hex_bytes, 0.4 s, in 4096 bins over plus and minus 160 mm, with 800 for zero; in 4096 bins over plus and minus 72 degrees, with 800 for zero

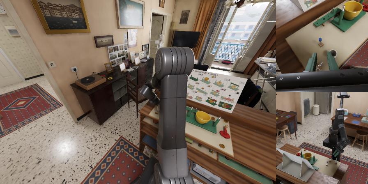R 200 542 604, 66 72 23, 33 0 -94, 28. Base. Camera 687, 0 57 82, 100 0 0

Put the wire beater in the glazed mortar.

6C16F37137F97EC80BBF1800800800
